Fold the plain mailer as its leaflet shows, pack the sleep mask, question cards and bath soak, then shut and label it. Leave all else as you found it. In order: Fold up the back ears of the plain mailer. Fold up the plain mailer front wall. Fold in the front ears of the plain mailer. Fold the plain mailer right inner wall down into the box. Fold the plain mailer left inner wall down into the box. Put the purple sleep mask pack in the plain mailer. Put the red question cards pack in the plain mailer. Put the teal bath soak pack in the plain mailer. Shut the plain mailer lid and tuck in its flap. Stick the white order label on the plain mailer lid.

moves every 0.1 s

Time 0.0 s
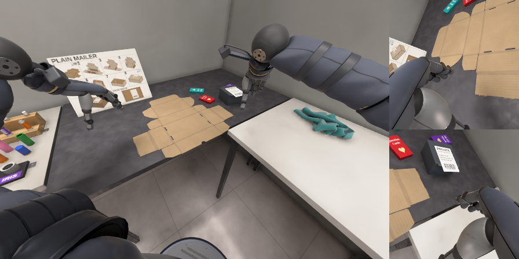C544 R546564358500600500538500592096t515488623i521606624m504606625r487607622l472604602e592535279 L425566334500600500462500408096t515512623i521394624m504394625r487393622l472396602e369570273 E522543

hold
R500498500 L500498500
R500495500e500495500 L500495500e500495500
R500490500e500490500 L500490500e500490499
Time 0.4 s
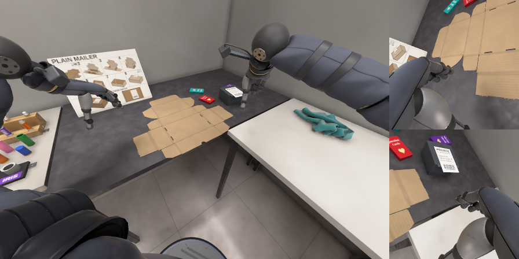C544 R546564358500600500538500592096t515488623i521606624m504606625r487607622l472604602e592535279 L425566334500600500462500408096t515512623i521394624m504394625r487393622l472396602e369570273 E522543

R500485499e500485500 L500485499e500485499
R500481499e500482500 L500481499e500482500
R500477500e500478500 L501477500e500478502
R500473500e499475500 L500473500e500475503
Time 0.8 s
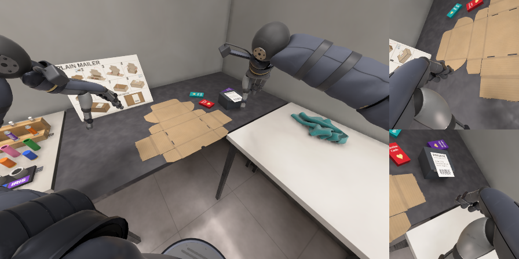C544 R546563358500600500538500592096t515488623i521606624m504606625r487607622l472604602e592536279 L425565334500600500462500408096t515512623i521394624m504394625r487393622l472396602e369570273 E522543

R500474500e499476500 L500474500e500476502
R500477500e500478500 L500478499e500478500
R500478500e500478500 L500478500e500478500
R500478500e500478500 L500478500e500478500
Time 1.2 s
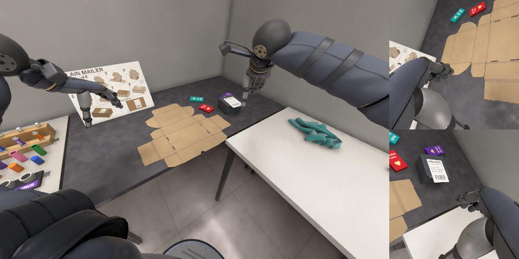C544 R546562358500600500538500592096t515488623i521606624m504606625r487607622l472604602e592534279 L425564334500600500462500408096t515512623i521394624m504394625r487393622l472396602e369569274 E522543

R500480500e501479500 L500479500e500479500
R500478500e501478500 L500478500e500478500
R501477499e500477500 L500477500e500477500
R501478499e500478500 L501478499e500478500
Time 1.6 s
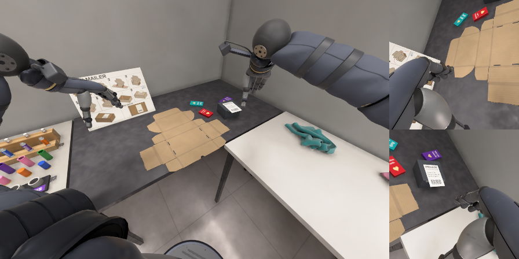C544 R546562358500600500538500592096t515488623i521606624m504606625r487607622l472604602e592534279 L424564334500600500462500408096t515512623i521394624m504394625r487393622l472396602e369569273 E522543

R500479500e500479500 L501479499e500479500
R500478500e500479500 L500478500e500478500
R500480500e500479500 L500480500e500479499
R500480500e500480500 L500480500e500480500
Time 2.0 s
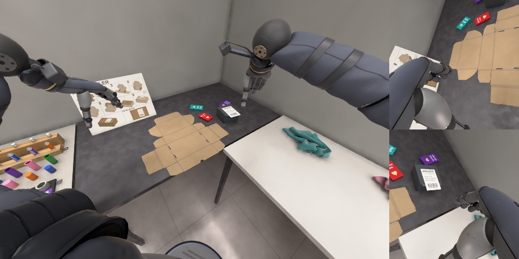C544 R546562358500600500538500592096t515488623i521606624m504606625r487607622l472604602e592535279 L425564334500600500462500408096t515512623i521394624m504394625r487393622l472396602e369570273 E522543

R500480500e500480500 L500480500e500480500
R500480500e500480500 L500479500e500479500
R500479500e500479500 L500479500e500479500
R500479499e500479500 L500479500e500479500
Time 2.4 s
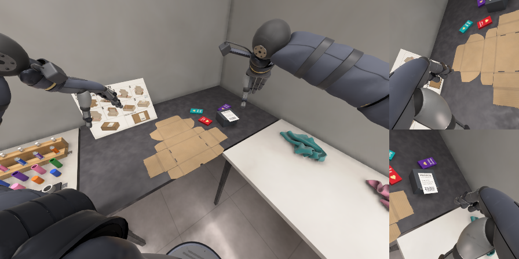C544 R546562358500600500538500592096t515488623i521606624m504606625r487607622l472604602e592535279 L425564334500600500462500408096t515512623i521394624m504394625r487393622l472396602e369570273 E522543

R500480499e501480500 L500480500e500480499
R501479500e501479500 L500479499e500479499
R501479500e501478500 L501480499e500479499
R500483500e501480500 L501483500e500480497
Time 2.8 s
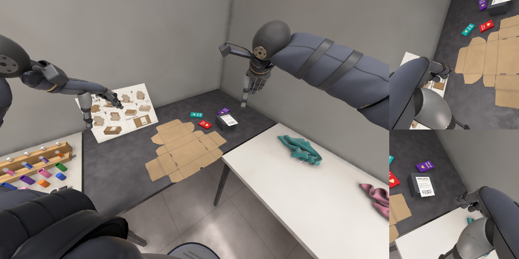C544 R546563358500600500538500592096t515488623i521606624m504606625r487607622l472604602e592535279 L425565334500600500462500408096t515512623i521394624m504394625r487393622l472396602e369570273 E522543

R500488500e501486500 L500487500e500485497
R500493500e500492500 L500492500e500492499
L500497500
hold
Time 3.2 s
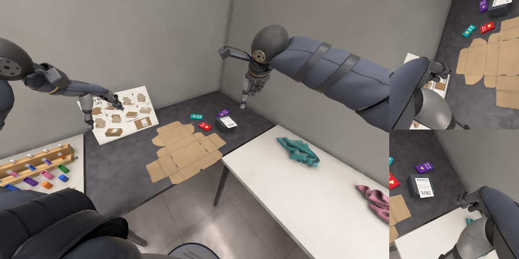C544 R546564358500600500538500592096t515488623i521606624m504606625r487607622l472604602e592535279 L425566334500600500462500408096t515512623i521394624m504394625r487393622l472396602e369570273 E522543

hold
hold
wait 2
L501501501
R500499500 L503502502500501499500
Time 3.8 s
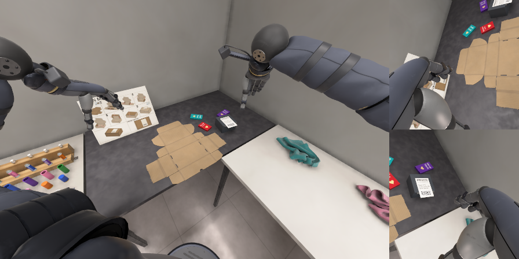C544 R546564358500600500538500592096t515488623i521606624m504606625r487607622l472604602e592535279 L425566334500600500462500408096t515512623i521394624m504394625r487393622l472396602e369570273 E522543

L505504503
L507505504499502498500e502504505
L509507506499503497500e502506505
L511507507500503497500e503505506
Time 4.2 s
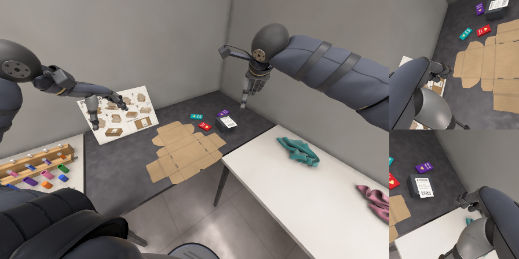C544 R546564358500600500538500592096t515488623i521606624m504606625r487607622l472604602e592535279 L428568336503600499459500409096t515512623i521394624m504394625r487393622l472396602e370571274 E522543

L513509508499503497500e502506506
L515510508499503496500e503505507
L517511509499504496500e503506507
L519512509499504496500e504506509
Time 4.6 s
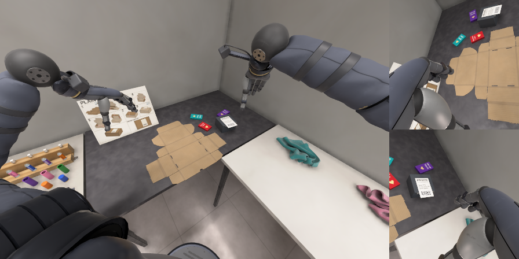C544 R546564358500600500538500592096t515488623i521606624m504606625r487607622l472604602e592535279 L434573340508600497454501411096t515512623i521394624m504394625r487393622l472396602e371573277 E522543

L520513510499505495500e505507510
L522514509499505495500e505507510
L524514509500505495500e505506509
L525514508500505495500e506506510
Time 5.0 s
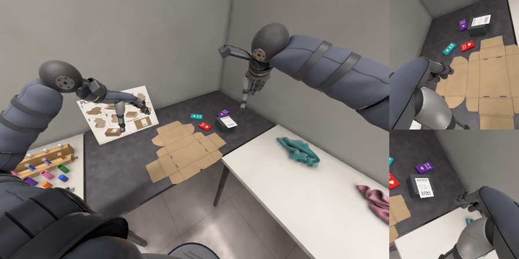C544 R546564358500600500538500592096t515488623i521606624m504606625r487607622l472604602e592535279 L444579344514599495448503415096t515512623i521394624m504394625r487393622l472396602e373575281 E522543

L525514507499506496500e506505512
L526515506499506496500e506505512
L526515506500506496500e506503511
L526515505500506496500e507504511
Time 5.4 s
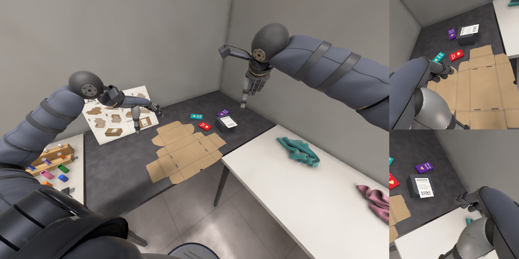C544 R546564358500600500538500592096t515488623i521606624m504606625r487607622l472604602e592535279 L455585347519598492441505420096t515512623i521394624m504394625r487393622l472396602e376576287 E522543

L526515504500505497500e507503512
L525515503500505497500e507503512
L523514502499505498500
L522514501499505498500e505499510
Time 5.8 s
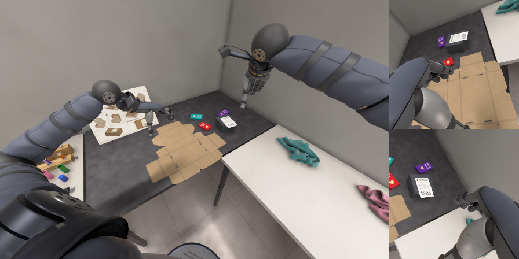C544 R546564358500600500538500592096t515488623i521606624m504606625r487607622l472604602e592535279 L466591348522597490435507425096t515512623i521394624m504394625r487393622l472396602e378576292 E522543

L520513500500504498500e506500509
L519513499500504498500e505500508
L517512499500504499500e504498508
L514510499500503499500e504497507
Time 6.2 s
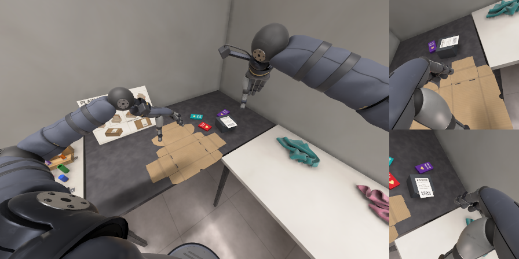C544 R546564358500600500538500592096t515488623i521606624m504606625r487607622l472604602e592535279 L473596348523596488431508428096t515512623i521394624m504394625r487393622l472396602e381576296 E522543

L512509499500503499500e503496506
L510509499e501496504
L508507499500502500500e501496504
L507506499e502498504
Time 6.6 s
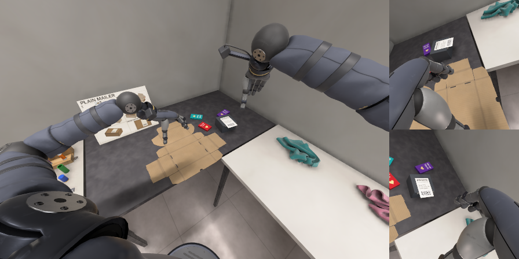C544 R546564358500600500538500592096t515488623i521606624m504606625r487607622l472604602e592535279 L479601347524596487428508432096t515512623i521394624m504394625r487393622l472396602e382575298 E522543

L505504500500501500500e502499503
L504503500e501499502
Le500498501
hold
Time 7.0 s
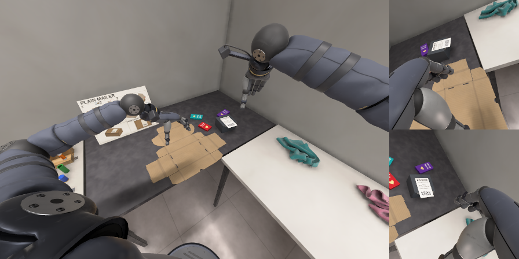C544 R546564358500600500538500592096t515488623i521606624m504606625r487607622l472604602e592535279 L480602347523596486427508432096t515512623i521394624m504394625r487393622l472396602e382574299 E522543

L500500499
hold
L500500500500501500500
hold
R499501499500500501500
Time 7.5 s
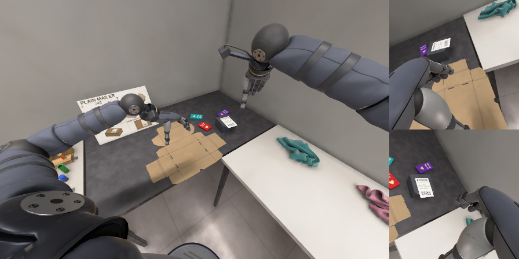C544 R546564358500600500538500592096t515488623i521606624m504606625r487607622l472604602e592535279 L480602347523596486426508433096t515512623i521394624m504394625r487393622l472396602e383574299 E522543

R497503499499500504500
R493506498499500508500
R490509497498500512500e506506498
R486511495497500515500e507508498
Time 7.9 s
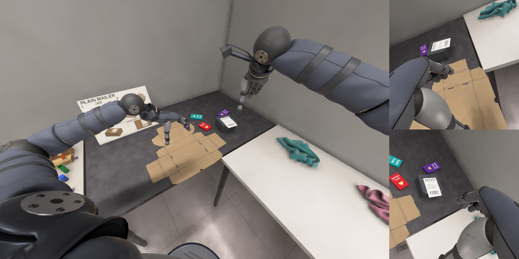C544 R543566357489599498538506592096t515488623i521606624m504606625r487607622l472604602e594537279 L480602347523596486426508433096t515512623i521394624m504394625r487393622l472396602e383574299 E522543

R482511493496501519500e508511498
R478511491495502524500e510514497
R476510490494503527500e512519496
R475506488492504531500e513520495
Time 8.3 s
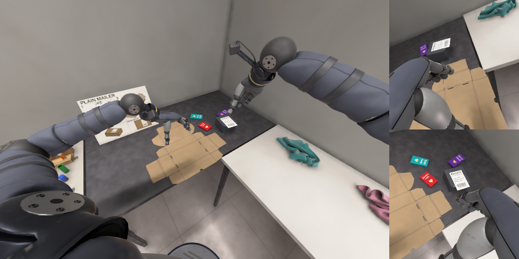C544 R532571354457590492535525590096t515488623i521606624m504606625r487607622l472604602e598543277 L480602347523596486426508433096t515512623i521394624m504394625r487393622l472396602e383574299 E522543

R474502487490505534500e514521493
R475496486488507537500e516524490
R477489485485509540500e516526489
R481482486482511543500e516526488
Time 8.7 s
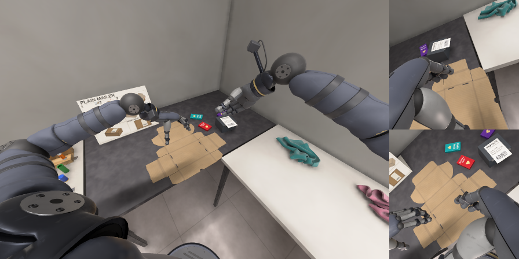C544 R521569348421559486524552582096t515488623i521606624m504606625r487607622l472604602e604552274 L480602347523596486426508433096t515512623i521394624m504394625r487393622l472396602e383574299 E522543

R488476489480512545500e516528486
R498471492477514546500e516529484 L500500499
R508468495473514548500e516531481
R519466499470514549500e515531479
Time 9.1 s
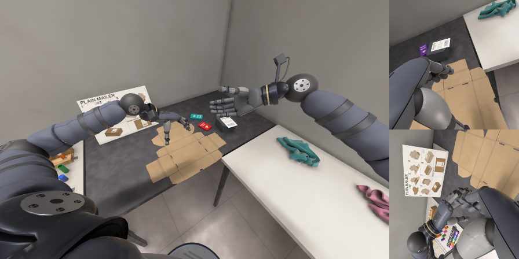C544 R517553344401484499486583554096t515488623i521606624m504606625r487607622l472604602e611564267 L480602347523596486426508433096t515512623i521394624m504394625r487393622l472396602e382574299 E522543

R531468505468515549500e514530477
R543474509465514550500e514529474
R553482511463513551500e513529472
R561493513461513551500e512528470
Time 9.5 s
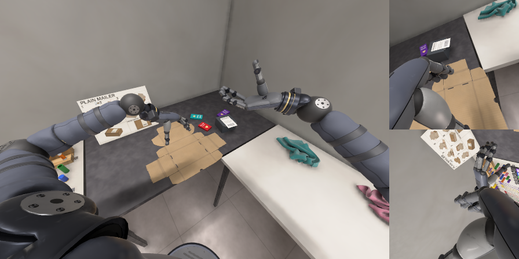C544 R532541348432436535440576524096t515488623i521606624m504606625r487607622l472604602e617577256 L480602347523596486426508433096t515512623i521394624m504394625r487393622l472396602e382574299 E522543

R566505514460512551500e511525468
R569517512460511552500e510522467
R568530509460510551500
R564542504460510550500
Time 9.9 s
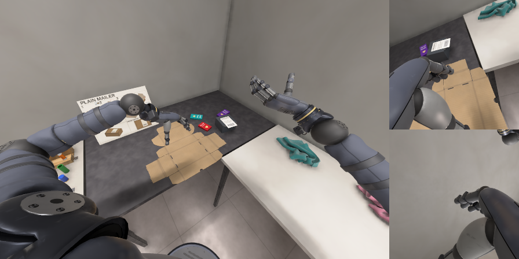C544 R567547356500449586401513507096t515488623i521606624m504606625r487607622l472604602e622586242 L480602347523596486426508433096t515512623i521394624m504394625r487393622l472396602e382574299 E522543

R558550498461510550500
R550557491462509549500
R541561484463509547500
R533559477464509544500e505506467
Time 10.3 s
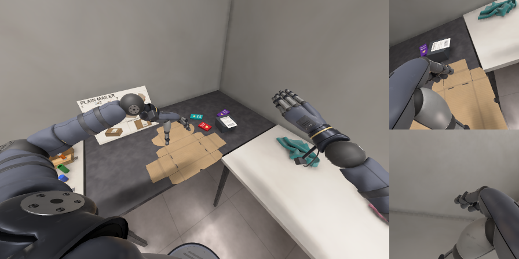C544 R588570355526507596413459527096t515488623i521606624m504606625r487607622l472604602e625591227 L480602347523596486426508433096t515512623i521394624m504394625r487393622l472396602e382574299 E522543

R526554471466510541500
R520546467468510537500
R515536464470510532500e507490473
R511526462473509528500e507487474
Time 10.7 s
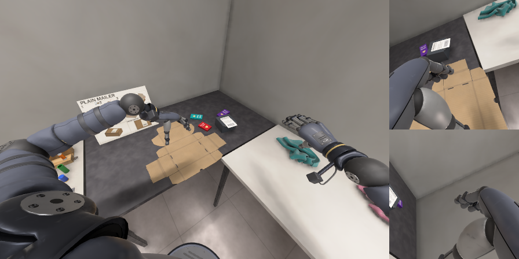C544 R599596339515569570456441568096t515488623i521606624m504606625r487607622l472604602e627590214 L480602347523596486426508433096t515512623i521394624m504394625r487393622l472396602e382574299 E522543

R508518462475508524500e506486477
R505511462476507521500e506485480
R501506463478506518500e506483481
R498503464480506515500e505483483
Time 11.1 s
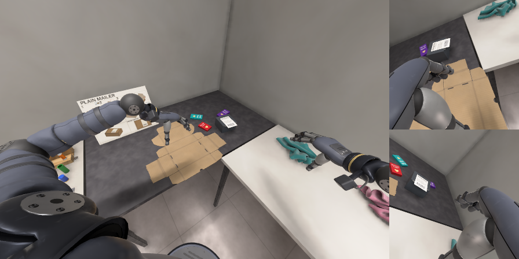C544 R601602323497590544479456587096t515488623i521606624m504606625r487607622l472604602e630583204 L480602347523596486426508433096t515512623i521394624m504394625r487393622l472396602e382574299 E522543

R497501467482505513500e503486486
R495500470484503511500e502489489
R494499473486502509500
R495499477488502507500
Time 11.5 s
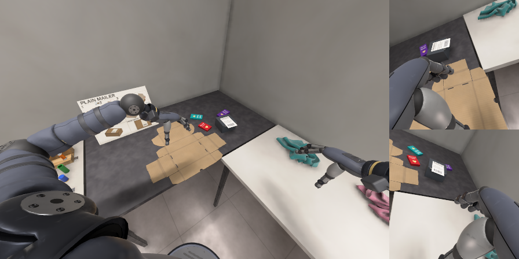C544 R598603307480596519492479597096t515488623i521606624m504606625r487607622l472604602e631578199 L480602347523596486426508433096t515512623i521394624m504394625r487393622l472396602e382574299 E522543

R496499481490502506500
R496498485492501504500
R497499490495501503500
R499499495
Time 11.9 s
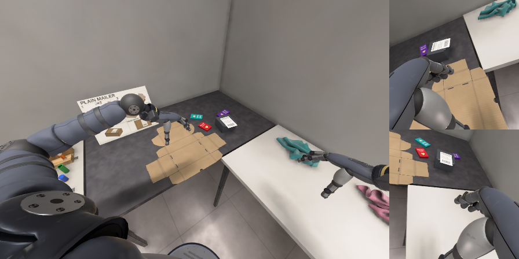C544 R596602300474596508496490599096t515488623i521606624m504606625r487607622l472604602e631574196 L480602347523596486426508433096t515512623i521394624m504394625r487393622l472396602e382574299 E522543

R500500498499500501500
R500500500499500500500
hold
hold
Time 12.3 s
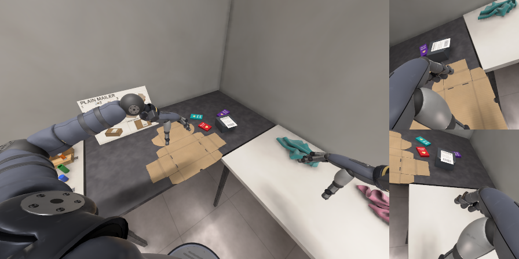C544 R596602299474596507496491600096t515488623i521606624m504606625r487607622l472604602e631574196 L480602347523596486426508433096t515512623i521394624m504394625r487393622l472396602e382574299 E522543

B500500498
B500500490
B500500475
R501500499 L502500500 B500500458
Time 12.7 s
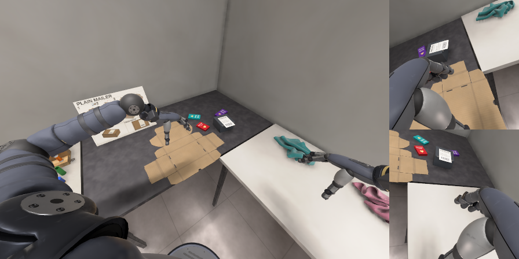C544 R596602299474596507496492600096t515488623i521606624m504606625r487607622l472604602e632574196 L480602347523596486426508433096t515512623i521394624m504394625r487393622l472396602e383574299 E522543

B500500445
B500500436
R502500499 B500500431
B500500428
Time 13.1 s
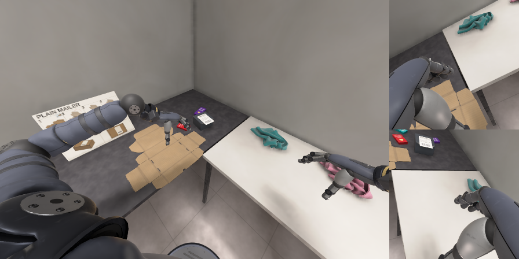C544 R596602299474596507496491600096t515488623i521606624m504606625r487607622l472604602e631574196 L480602347523596486426508433096t515512623i521394624m504394625r487393622l472396602e382575299 E522543

R500500499 B500500429
B500500434
B500500443
B500500455
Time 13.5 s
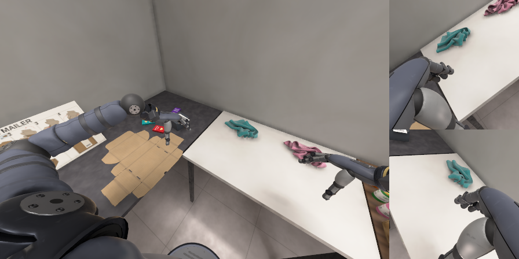C544 R596602299474596507496491600096t515488623i521606624m504606625r487607622l472604602e631573195 L480602347523596486426508433096t515512623i521394624m504394625r487393622l472396602e382575300 E522543

B500500469
R498499501 B500500485
R497499502 L497500500 B504500497
B514500501
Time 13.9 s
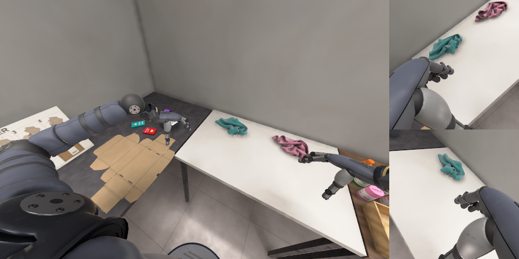C544 R596602299474596507496491600096t515488623i521606624m504606625r487607622l472604602e631574196 L480602347523596486426508433096t515512623i521394624m504394625r487393622l472396602e383574300 E522543

B527500501
B539500500
B549500500
L503502504500500500500 B557500500
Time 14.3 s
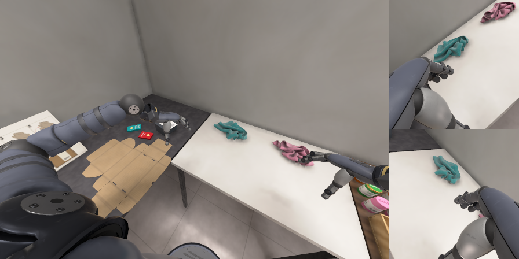C544 R596602300474596508496491600096t515488623i521606624m504606625r487607622l472604602e633574200 L480602348523596487426509433096t515512623i521394624m504394625r487393622l472396602e384574303 E522543

B562500500
B564500500
R500500500 B565500499
B562500499
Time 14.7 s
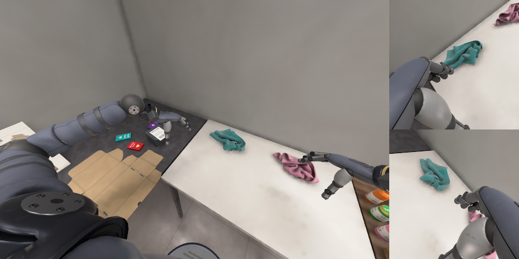C544 R596602299474596507496491600096t515488623i521606624m504606625r487607622l472604602e633574199 L480602347523596487426509433096t515512623i521394624m504394625r487393622l472396602e384574303 E522543

B557500500
B549500500
B539500500
B527500500
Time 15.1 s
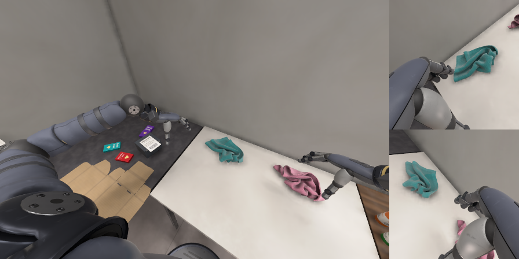C544 R596603299474596507496492600096t515488623i521606624m504606625r487607622l472604602e631574197 L480603347523596486426508433096t515512623i521394624m504394625r487393622l472396602e382574300 E522543

B515500500
B504500501
B499500506
B499500514
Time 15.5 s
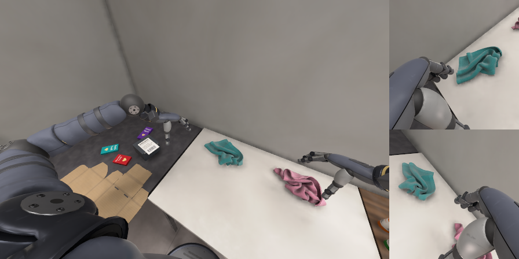C544 R596602299474596507496491600096t515488623i521606624m504606625r487607622l472604602e631574196 L480602347523596487426509433096t515512623i521394624m504394625r487393622l472396602e382574299 E522543

B500500523
L499501502 B500500530
L499501502 B500500537
R499500500 B500500543
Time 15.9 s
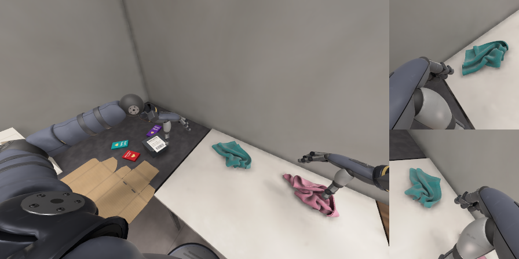C544 R596602299474596507496491600096t515488623i521606624m504606625r487607622l472604602e631574196 L480602347523596487426508433096t515512623i521394624m504394625r487393622l472396602e382574298 E522543

R498499499 B500500550
L499499499 B500500556
L499500500 B500500561
R500500501500499500500 B500500566
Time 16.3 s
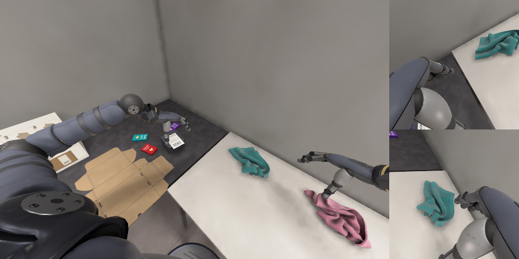C544 R596602300474596507496491600096t515488623i521606624m504606625r487607622l472604602e631574196 L480602347523596487426509433096t515512623i521394624m504394625r487393622l472396602e382574299 E522543

B500500570
L499500500500499500500 B500500574
R499500500 B500500578
B500500581
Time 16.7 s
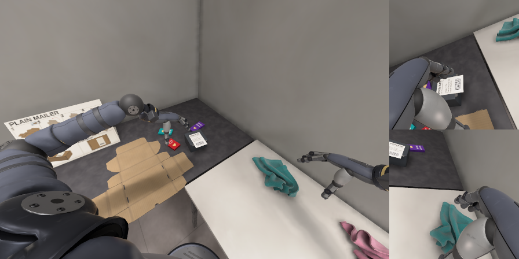C544 R596602300474596507495491599096t515488623i521606624m504606625r487607622l472604602e631574197 L480602347524596487427509432096t515512623i521394624m504394625r487393622l472396602e382574299 E522543

B500500583
B500500584
B500500585
B500500585
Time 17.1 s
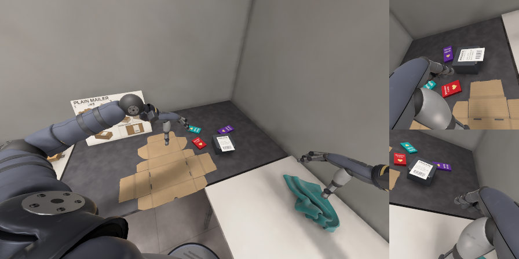C544 R596602300474596507495491600096t515488623i521606624m504606625r487607622l472604602e631575197 L480602347524596487427509432096t515512623i521394624m504394625r487393622l472396602e382574299 E522543

B500500584
B500500583
B500500581
B500500579
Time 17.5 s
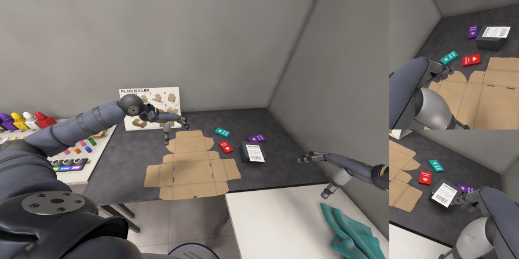C544 R596602300474596507495491600096t515488623i521606624m504606625r487607622l472604602e631574197 L480602347524596487427509432096t515512623i521394624m504394625r487393622l472396602e382574299 E522543

B500500575
B500500571
B500500567
B500500562
